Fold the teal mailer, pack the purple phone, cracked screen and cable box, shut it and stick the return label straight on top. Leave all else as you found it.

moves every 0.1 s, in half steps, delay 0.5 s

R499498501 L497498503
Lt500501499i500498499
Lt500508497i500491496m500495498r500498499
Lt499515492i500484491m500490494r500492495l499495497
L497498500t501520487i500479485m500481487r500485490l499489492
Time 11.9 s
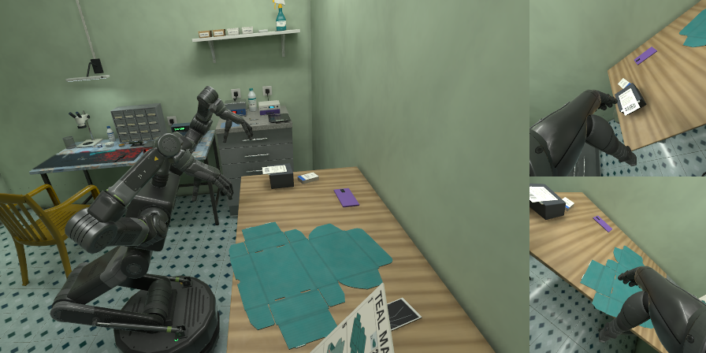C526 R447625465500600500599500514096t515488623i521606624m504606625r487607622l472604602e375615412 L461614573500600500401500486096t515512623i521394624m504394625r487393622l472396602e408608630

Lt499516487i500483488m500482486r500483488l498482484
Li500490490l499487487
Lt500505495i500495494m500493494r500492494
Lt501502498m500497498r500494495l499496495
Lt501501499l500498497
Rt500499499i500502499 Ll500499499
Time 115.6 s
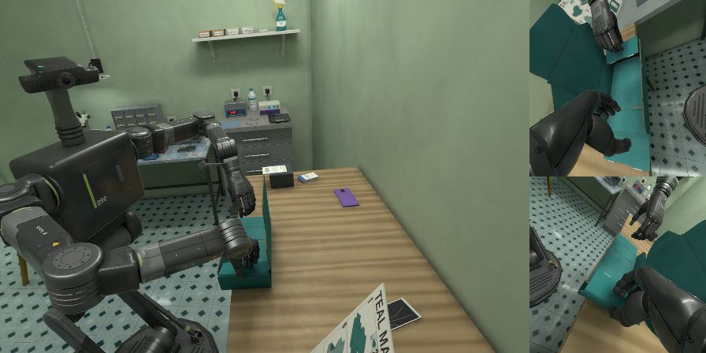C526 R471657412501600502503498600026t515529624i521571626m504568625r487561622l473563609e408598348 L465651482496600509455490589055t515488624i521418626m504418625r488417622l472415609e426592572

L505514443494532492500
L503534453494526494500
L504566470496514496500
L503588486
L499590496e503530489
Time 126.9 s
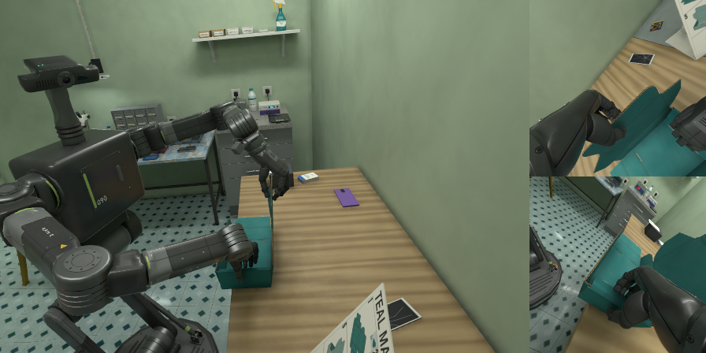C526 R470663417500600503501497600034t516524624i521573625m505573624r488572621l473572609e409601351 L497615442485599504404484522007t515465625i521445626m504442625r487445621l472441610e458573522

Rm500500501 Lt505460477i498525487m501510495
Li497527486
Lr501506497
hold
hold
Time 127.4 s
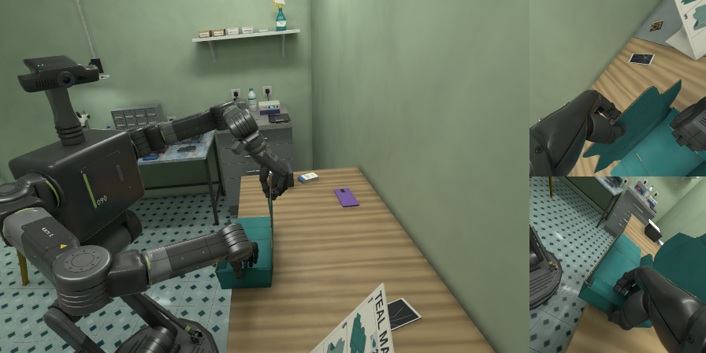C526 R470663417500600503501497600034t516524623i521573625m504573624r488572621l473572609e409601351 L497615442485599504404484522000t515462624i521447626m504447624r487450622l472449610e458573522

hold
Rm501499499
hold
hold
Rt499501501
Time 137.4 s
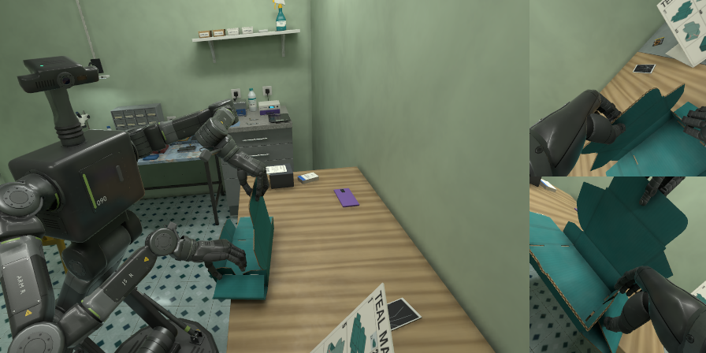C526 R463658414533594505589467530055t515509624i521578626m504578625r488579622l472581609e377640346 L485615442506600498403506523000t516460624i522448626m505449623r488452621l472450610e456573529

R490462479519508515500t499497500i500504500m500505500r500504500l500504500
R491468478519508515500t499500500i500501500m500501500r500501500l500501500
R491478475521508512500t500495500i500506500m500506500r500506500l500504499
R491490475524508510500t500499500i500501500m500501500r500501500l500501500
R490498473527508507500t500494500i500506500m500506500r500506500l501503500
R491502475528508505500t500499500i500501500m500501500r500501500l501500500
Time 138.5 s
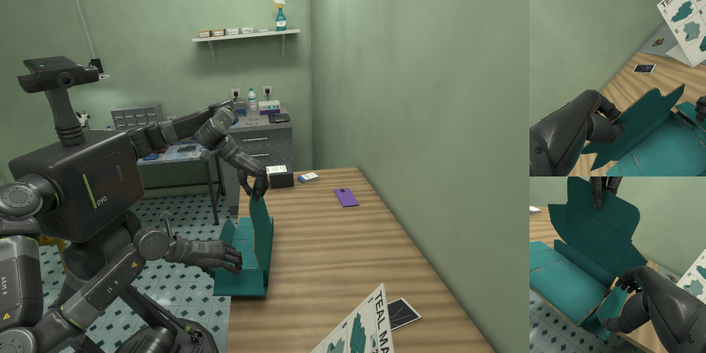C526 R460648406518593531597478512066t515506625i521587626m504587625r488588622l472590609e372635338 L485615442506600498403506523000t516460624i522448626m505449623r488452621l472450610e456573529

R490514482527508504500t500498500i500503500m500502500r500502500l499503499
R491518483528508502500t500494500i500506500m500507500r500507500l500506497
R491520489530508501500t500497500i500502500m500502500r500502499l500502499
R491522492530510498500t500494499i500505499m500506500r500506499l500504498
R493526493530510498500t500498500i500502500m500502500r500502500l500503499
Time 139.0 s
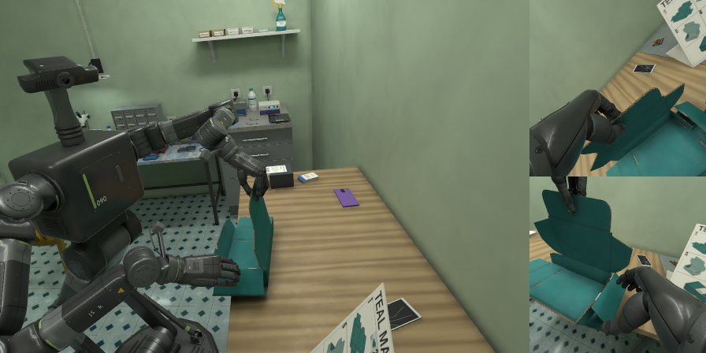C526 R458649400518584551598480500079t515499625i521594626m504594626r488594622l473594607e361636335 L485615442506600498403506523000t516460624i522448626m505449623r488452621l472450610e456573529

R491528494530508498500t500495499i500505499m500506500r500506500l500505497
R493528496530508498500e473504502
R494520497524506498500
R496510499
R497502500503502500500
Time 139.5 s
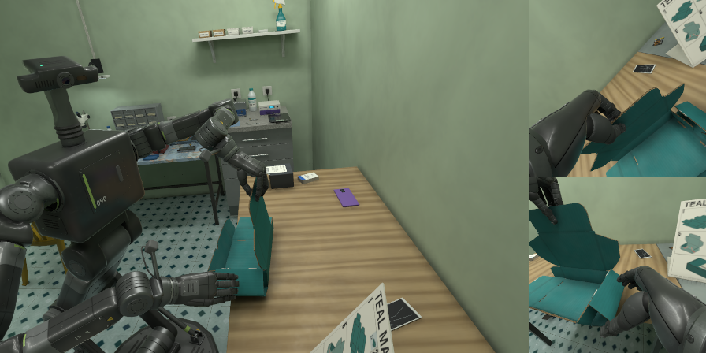C526 R456654397521569569598483488092t515493624i521601626m504600626r487600621l472599605e351638335 L485615442506600498403506523000t516460624i522448626m505449623r488452621l472450610e456573529

hold
hold
R499504504489502511500t500499500i500501500m500501500r500501500l500501500
R500512506479506522500m500501500
R503514506474510524500t500498499i500502499m500502499r500502499l500502499
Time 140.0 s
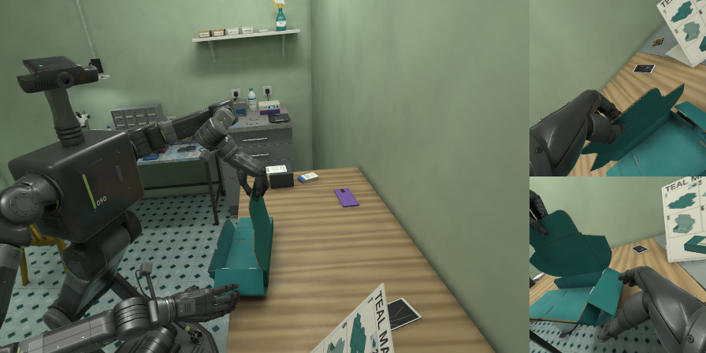C526 R455659397526553581597485479096t515488623i521605624m504606626r487606621l472604602e345639335 L485615442506600498403506523000t516460624i522448626m505449623r488452621l472450610e456573529

R503516506472510526500t500498499m500502498r500502499
R501514504472510526500
R501514504472508526500t500498499i500504498m500502499r500502499l500501499
R502514510475506523500 Lt503465481i496528484
R502514516479504519500l499503498
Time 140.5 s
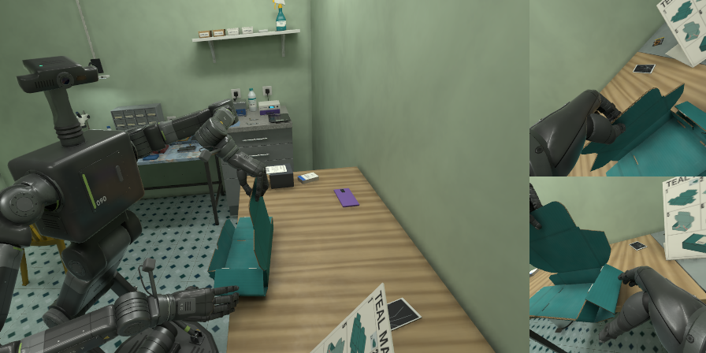C526 R454661397524560577597490478096t515487623i521606624m504606626r487607621l472605602e347640336 L485615442506600498403506523000t516460624i522448626m505449623r488452621l472450610e456573529

R500506525487504507500i500505498
R499496533491506494500t500498499i500506497m500502499r500501499l499502498
R496488535496510485500i500506497l500502498
R496486535497512480500i501506497
R498484540497512477500i501509495r500501500l500502498
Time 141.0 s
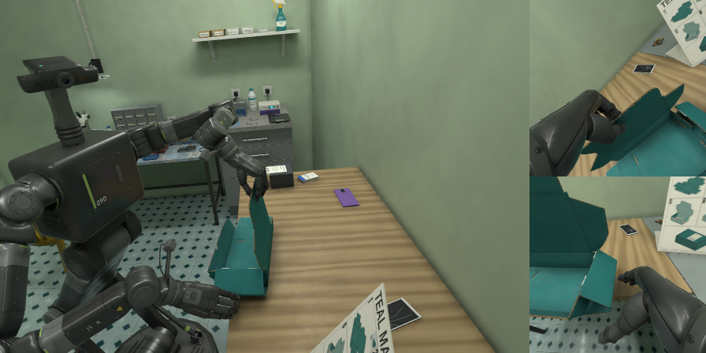C526 R455666397514580559595506470096t515485622i521604625m504609624r487610620l473605602e356643340 L485615442506600498403506523000t516460624i522448626m505449623r488452621l472450610e456572528

R498484540495512479500t500501500i501506496m500499500r500500501l499502499
R501484537494510480500i501505495
R503486531494508483500t500503502i501499500m500497502r500497501l499500500
R505490524496504487500t500504501i501494502m500499500r500497501
R504492515497502492500t500514503i500487506m500497500r500495502l500497502
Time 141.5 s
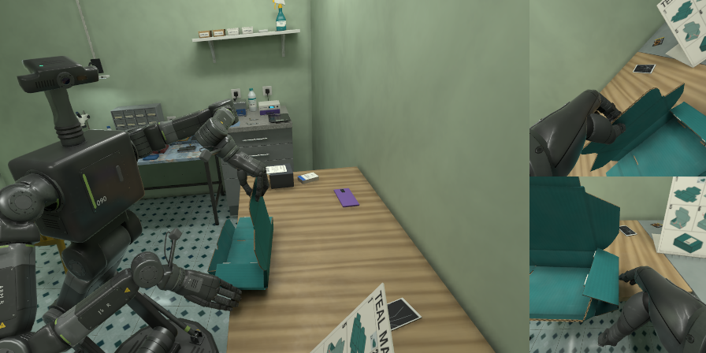C526 R455665404522583552593499463096t515483621i520607624m504611623r487611619l473606601e358648346 L485615442506600498403506523000t516460624i522448626m505450623r488452621l472450610e456572528

R504494510497500494500t501528504i500480507m500493501
R503494508499500496500t501530503i500479506m500492502r500495501l500497502
R504496507499498496500t502537499i500476504m500490501r500496500l500497502
R506496506499498496500
R506494506499496496500t500509499i500497500m500497500
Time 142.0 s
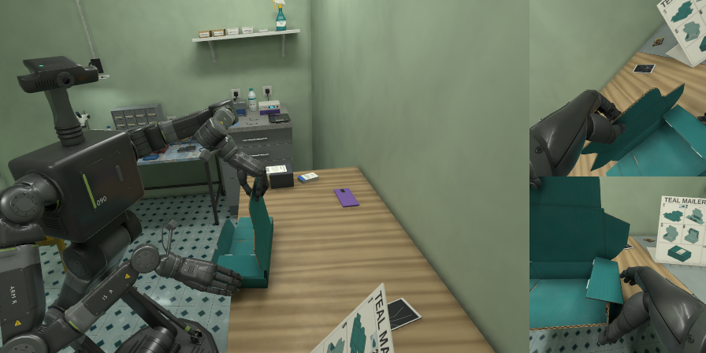C526 R457662412538580546588483456096t515486622i521610622m504609624r487609620l472606601e357655355 L485615442506600498403506523000t516460624i522448626m505450623r488452621l472450610e456573528

R506494506499494496500t499486500i501511498m500498500r500495500l500496502
R506494506499492496500t499473500i501515498m500500501 L497498500500500500500
R504494504500492494500t499473499i502516496 Lm500506496r501504498
hold
R499500501499498499500t500494499i501511495
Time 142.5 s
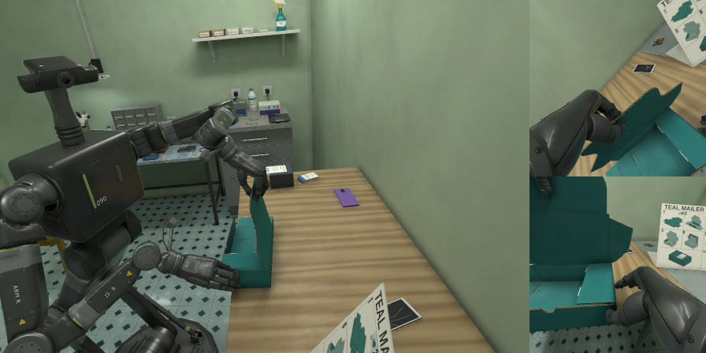C526 R458661414542579544588478457050t516524625i520581629m504597625r487602622l472602604e358657357 L485615443506600498403506523000t516460624i522448626m505450623r488453621l472450610e456573529

Ri501508496
Ri500503498
Ri500498500
R500498500i500496502
R501498501500494497500t500499500i500498502m501502499r500502500l500501499
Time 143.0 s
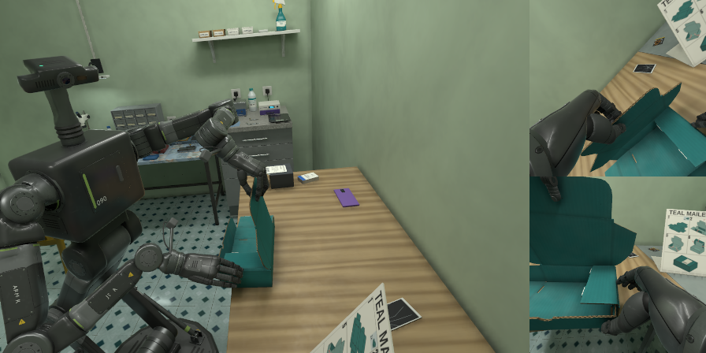C526 R460660415542578546589475461084t515497625i521595626m504597626r487598622l472598606e358656356 L485615443506600498403506523000t516461624i522448626m505450623r489453621l472450610e456573529

R500496503500486494500i499498502m501503499e501482473
R501498504499480496500t500501500i499496501m501501499r500499500l500501500
R503502503499480499500i499495501m501499500l500498501
R506504503500484500500t500502501i500497501r500496500l500504498
R504506501501490504500t501518502i500491502m500495501r500495500l500500501
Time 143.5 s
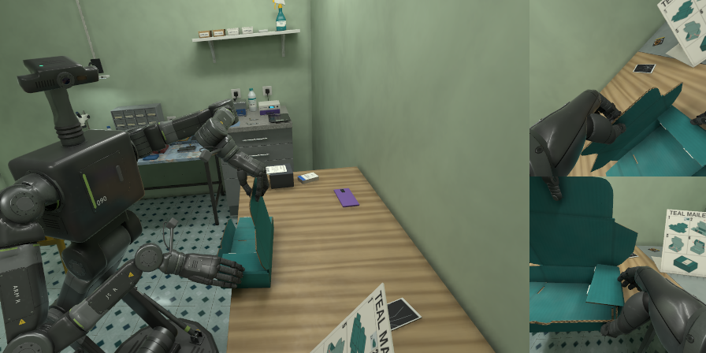C526 R460660415542578546589474462088t515496624i522600624m503597626r487598622l472598606e358656356 L485615443506600498403506523000t516460624i522448626m505450623r489453621l472450610e456573529

R504506501t502535500i500483502m500490501l500496502
R504508501t503548494i499476500m500486500r500497500l500493503
R504510501500500506500i499478500
R506510500502502507500t502534490i498477498m499485499r500496500l500497501 Lt503465481m500505498r500503498
R506510500t502527489i497471495m500482498r500491500l500494501
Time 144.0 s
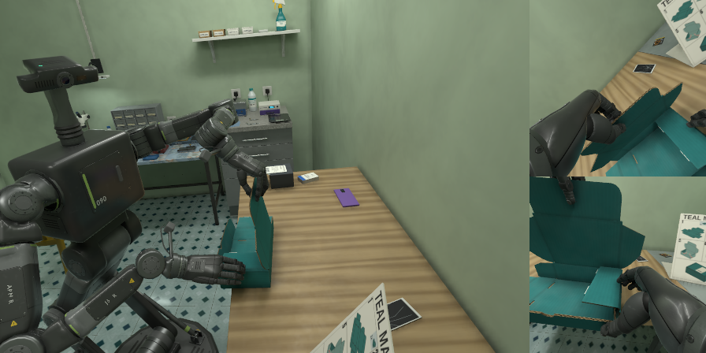C526 R460660416538578551593471475087t515496625i521597626m505598625r488596622l472600605e360651350 L485615443506600498403506522000t516460624i522448626m505450623r489453621l472450610e456573529

Rt501517493i497475496m500486499r500486500l499490500
Rt501504498i498482497m500493500r500484500l499487500
Rt500497501i498488499m501499501
Rt500494501i498492499m501501501
hold
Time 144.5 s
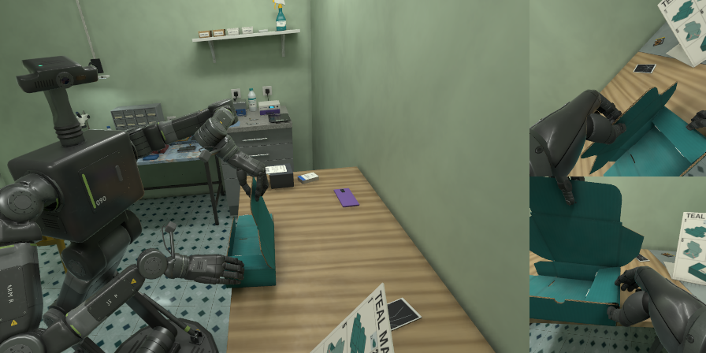C526 R461659416536577552593473475040t516530623i523587627m504583624r488590622l473589609e361650349 L485615443506600498403507522000t516461624i522447626m505450623r489454620l472450610e456573529

Ri498490500m500500501r500497500l500497500 Lr500501500
Ri497491500
Rt500498501
Ri498493500
Rt500498501m501501501 Lt501472487i497522489m500504498
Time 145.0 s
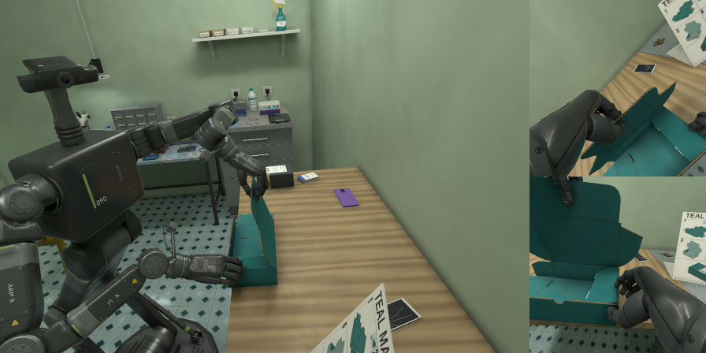C526 R462659416537577552593473475038t516526623i523582625m504574624r488573622l472575610e362650349 L485615443506600498403507522000t516461624i522447626m505450623r488454620l472450610e456572528

Rt500498500 L499498499t500490497i499508497m500501499r500501500
Rt500484500i498507499m501512501r500512501l500507501 Lt500501500i500499500m500499500r500499500l500499500
Rt500484500i497508499m501516500r500521500l500520498 Lt500501500i500499500r500498500l500498500
L500498500t500501499i500498499m500498500r500497500l500497500
Rt500501500i497497500m500499500r500503499l500505499 Lt500502499i500498499m500497500r500497500l500497500
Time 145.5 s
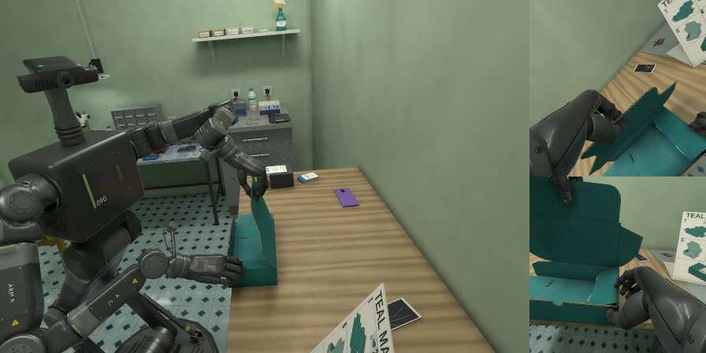C526 R462659416536577552593473475041t515522624i523581626m503574625r488570622l472572610e362650349 L485615443506600498403506522000t516461624i522447626m505450623r488454621l472450610e456572528

Rt500498500i497500500m500501500r500501500l501500501 Lt500505500i500494500m500494501r500492500l500493500
Rt500497500i497502500m500502500r500502500l500500501 Lt499510500i500487499m500487501r500486501l500485500
Ri497504500 L500492500t499508501i499487499m500489502r500489500l500488500
Ri497504500m501503500l500503499 L497462500t499505500i499490498m500492501r500490501
Ri497503500m501502500 L490434499500498500500t499501500i499498499m500498500l500496500
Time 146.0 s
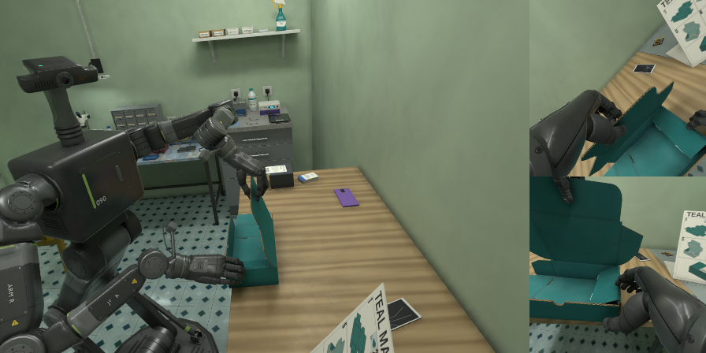C526 R461660416536577552593473475068t515506625i523588625m504589625r488589622l472590608e361650349 L485615442506600498403506523002t517463624i522444626m504448623r488452621l472448610e456572528

Ri497502500 L467446491494494503500i500504501m499500500
Rm501500501 L446482481487488504500i500505501m500501500
L442520477483484506500i500504501
Rm501499501 L452544475483484506500e508516483
Rm501498500 L470562479489488506500e510524484
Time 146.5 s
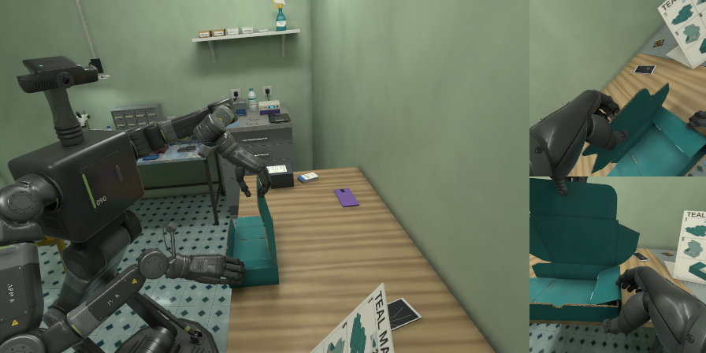C526 R462660416536577552593473475072t515504625i522590625m504591625r488591622l473591609e361650349 L484610443506600498403506522025t515472624i521429624m504434625r488436621l472434610e456571528

Ri496499500 L486574483492492506500e510534487
Rm502497500 L498582487493494504500e510544490
Re500500500 L507588490493494502500e508550494
Rm502497500 L513590490493494502500e507554496
Ri496499500 L515594490493494502500e506556497
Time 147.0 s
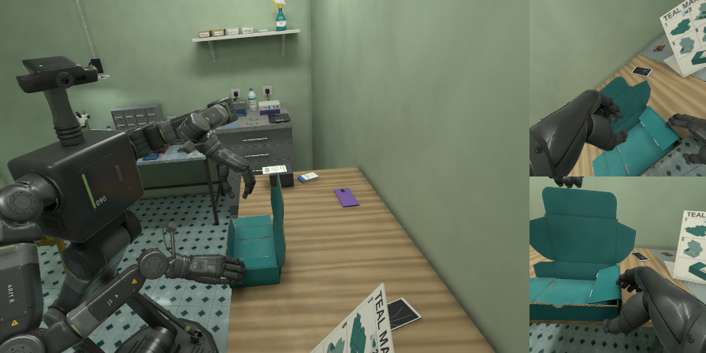C526 R461660416536578552593473475074t515503625i522592625m503592626r488591622l473592608e362650349 L472611437503599487401505511023t515472624i521434626m504435625r488435622l472432610e456570525

Rm502497500 L515592490493494502500e503556491
L514594491493494502500e501556493
Rm502496500 L514594491493494502500e500554492
Ri496499500 L514588491494494503500
Rm502496499 L508554494496496501500
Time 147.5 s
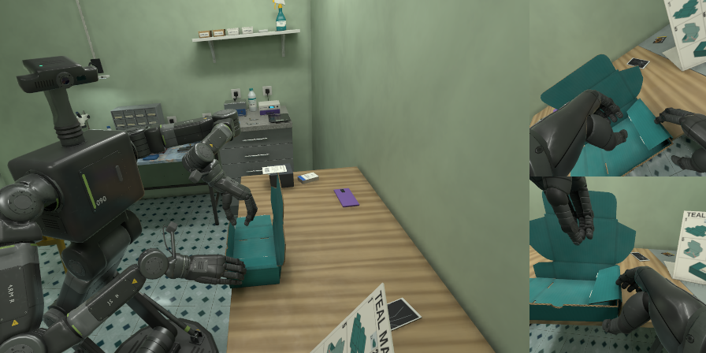C526 R462660416536577552593473475073t515503625i522591625m503592626r488591622l473592608e362650349 L473633434501598482400502505022t515472624i521434626m504435625r488435622l472432610e459581523

L504522499
Rm503496499
hold
Ri495499500
hold
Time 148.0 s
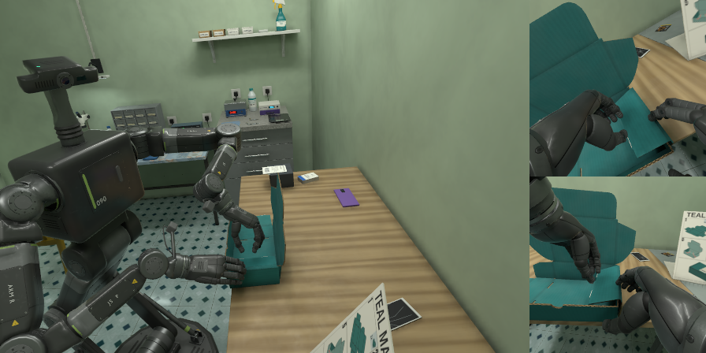C526 R462660416536577552593473475073t515503625i522591626m503591626r488591622l473592608e362650349 L476656431500597477400500500022t515472624i521434626m504435625r488435622l472432610e459595520

hold
Ri495499499m503496500
L501498501
Rm503495501
hold
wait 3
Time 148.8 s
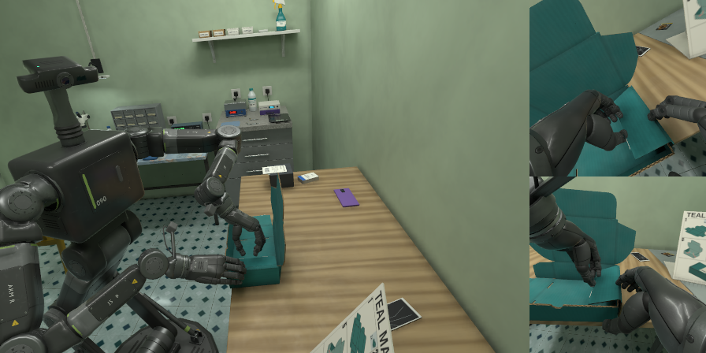C526 R462660416536577552593473475072t515503625i522590625m504591625r488591622l473592608e362650349 L477657431500597476400500500022t515472624i521434626m504435625r488435622l472432610e459597520

Ri494498500
L503476503t500505500i500494500m500494500r499494500l500494500
Rm503496500 L509436503
L514402505501500501500e502444510
L514392505r500498500e500436511
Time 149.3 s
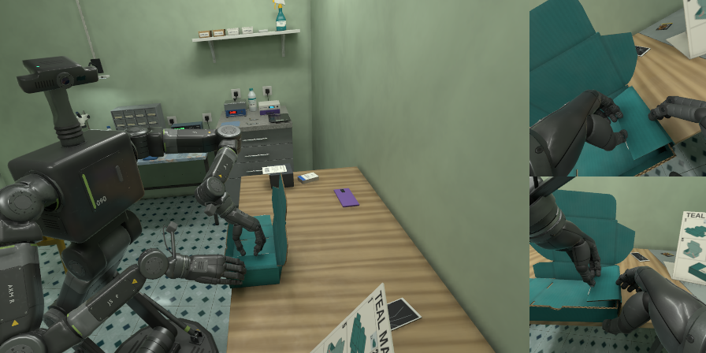C526 R462660416536577552593473475072t515503625i522591625m504590625r488591622l473592608e362650349 L477657431500597476400500500022t515472624i521434626m504435625r488435622l472432610e459597520

L516392507503502500500e499440507
L516392507503502500500e496442507
Ri494498501 L516392507504502501500
L518390507
L521406510
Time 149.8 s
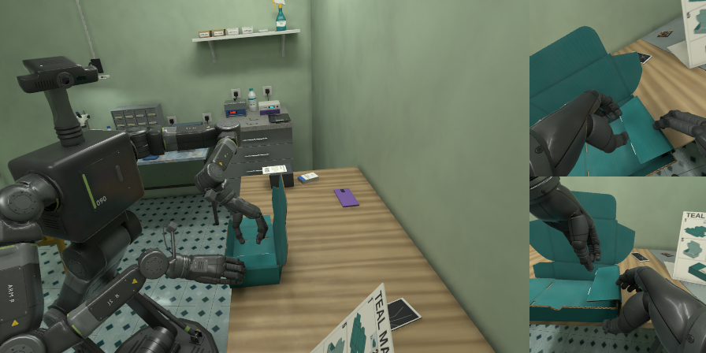C526 R462659416536577552593473475072t515503625i521590625m504590625r488591622l473592608e362650349 L479643432500597476400500500033t515477624i521429626m504429625r487429622l472426610e459591522

L530408512501500501500
Rt500505500i498497500m501493500r500495500l500495501 L543422516509504503500
R503512500t500510500i499492499m500488500r500489500l500489501 L560438519520508505500e495458479
R504512501t500511500i500492499r500488500l500488501 L574462521528512505500
Rt500510500i499490500m500488500r500488500l499492499 L578486526530512507500
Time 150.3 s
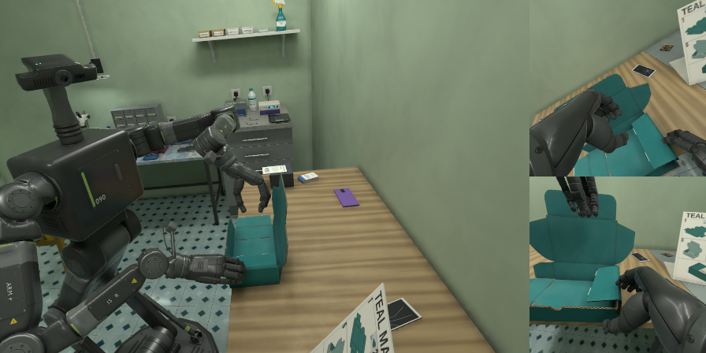C526 R462659416536577552593473475072t515503625i521590626m504590626r488591622l473592608e361649349 L483617433499598479400499501033t515477624i521428626m504429625r487428622l472426610e458577523

R501510501t500510500i498488500m501487499r500489500l499492499 L564514523523508505500
R501510501t500509500i498487500m501488499r500495500l500497500 L534546514
R501512504t500497500m501493499r500496500l500495500 L499554504503500497500
R500512503i497489499m501493499 L472536500500500492500
Ri497488499m501494499 L453516499498500487500
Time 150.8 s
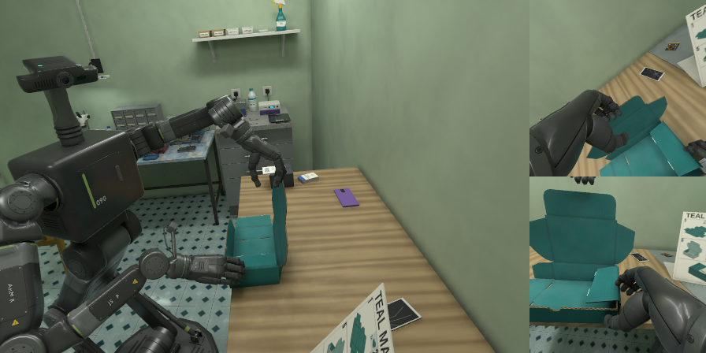C526 R462659416537577552593473475057t515513625i523588625m503583626r488579622l473580610e362650349 L496602438495600493400495506033t515477624i521428626m504429625r487428622l472426610e457567520

Ri497488500 L445504497498500484500e495492517
Ri497488500 L443500498498500484500
R494512503t500502500i497494500m501499500r500501500l500501500 L445500497500500486500i500501500
Rt500507499i497497499m501497499 L448502497498500487500
Rt500512499i497495499m501496499 L452504498498500487500
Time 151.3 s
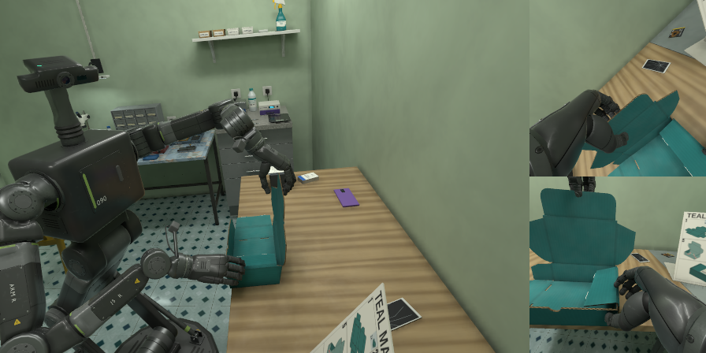C526 R464659416537577552593473475049t515514625i524582626m503574626r488571622l473572609e363650350 L500610441496600501400496508033t515477624i521428626m504429625r487428622l472426610e458570519

Rt501513498i497492499m501494499 L453506499498500487500
L453508499500500486500
Ri497491499m501493499r500498500l500499500 L463506498500500489500
Rm501493499l500498500 L480502497i500502499
R496512504t500501500i496493499
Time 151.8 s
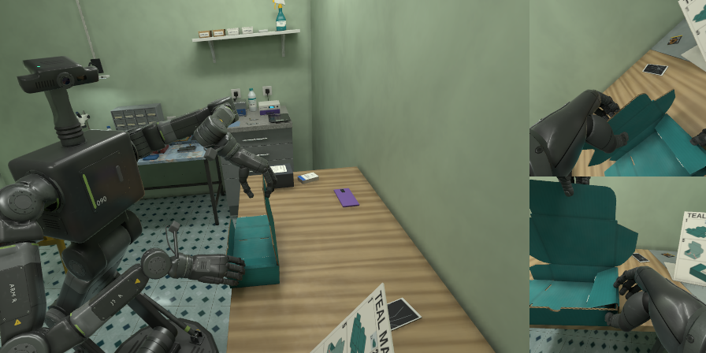C526 R464659416536577552593473475047t515516624i524582626m503575626r488571622l473573609e363650350 L487611440509600499401509508033t515477624i521428626m504429625r487428622l472426610e457569522

R496512507i496493499r500499500 L497498500
R496514510l500499500
R496516510r500499500 Li501502500
R496520510
R496524507
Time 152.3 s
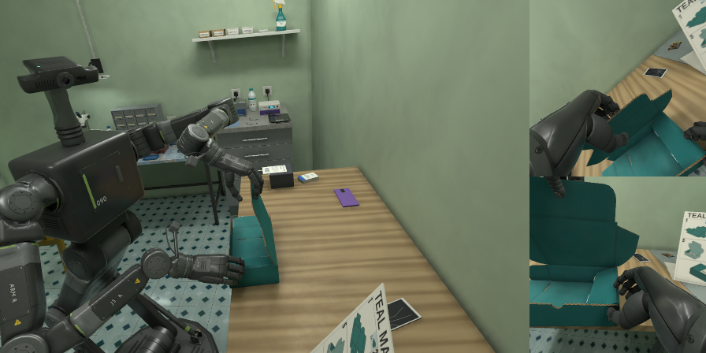C526 R464659416536577552593473475038t516525623i525581626m504574626r488570622l473572609e363650350 L479613440518598498402518508033t515477624i521428625m504429625r487428622l472426610e457569521

hold
R496524507
Ri496493500 Li499502500
hold
hold
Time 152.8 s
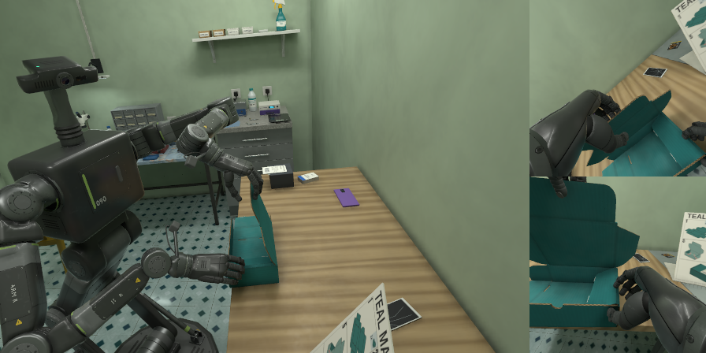C526 R464659416537577552593472475038t515524624i524581625m503573625r488568622l473571609e363651350 L479613439517598499402517508033t515477624i522429625m504429625r487428622l472426610e457569521

hold
hold
L500502503
hold
Li500501499
